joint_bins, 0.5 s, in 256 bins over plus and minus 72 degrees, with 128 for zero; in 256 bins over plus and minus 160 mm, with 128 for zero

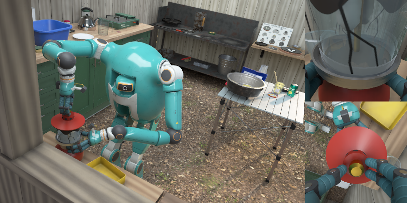R joints 112 37 -68 76 97 -100 39, 524 -23 273, -1 -1 -100, 90 44 -1, 31, tips 0 -25 146, 12 24 147, -12 23 147. L joints 32 28 -32 109 -143 29 -96, 517 -17 86, 62 -74 -26, -77 -64 0, 74, tips 0 44 145, 12 -45 147, -12 -49 147. Torso joints 446. Base. Camera 1249 728 912, -79 -38 -48, -49 86 13

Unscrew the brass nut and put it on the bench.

130 128 124 127 130 130 231 63 128 128 128 128 128 128 128 128 128 128 128 128 128 128 128 128 121 128 128 128 128 128 128 128 128 128 128 128 128 128
